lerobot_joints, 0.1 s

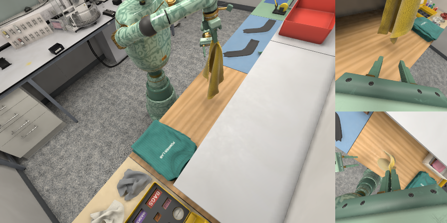R joints 123 6 -98 55 -106 110 -36, 566 -32 516, 22 9 -97, 75 -65 11, 4. L joints 74 68 -94 125 63 -28 25, 444 163 241, 49 -63 -60, -79 -61 0, 44. Torso joints 415. Base. Camera 900 -785 1054, -42 38 -82, 79 60 -12
{"right_j1.pos": 122.7, "right_j2.pos": 6.3, "right_j3.pos": -97.8, "right_j4.pos": 55.3, "right_j5.pos": -105.6, "right_j6.pos": 109.9, "right_j7.pos": -36.2, "right_grip.pos": 4, "left_j1.pos": 74.1, "left_j2.pos": 68.1, "left_j3.pos": -94.3, "left_j4.pos": 125.1, "left_j5.pos": 62.7, "left_j6.pos": -27.5, "left_j7.pos": 25.1, "left_grip.pos": 40, "t1.pos": 415.0, "forward.pos": 0.0, "left.pos": 0.0, "turn_left.pos": 0.0}

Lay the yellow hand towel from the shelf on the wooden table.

{"right_j1.pos": 122.6, "right_j2.pos": 6.5, "right_j3.pos": -97.9, "right_j4.pos": 55.3, "right_j5.pos": -104.9, "right_j6.pos": 109.3, "right_j7.pos": -43.1, "right_grip.pos": 0, "left_j1.pos": 72.6, "left_j2.pos": 68.6, "left_j3.pos": -94.4, "left_j4.pos": 124.7, "left_j5.pos": 60.9, "left_j6.pos": -25.5, "left_j7.pos": 24.5, "left_grip.pos": 40, "t1.pos": 415.0, "forward.pos": 0.0, "left.pos": 0.0, "turn_left.pos": 0.0}
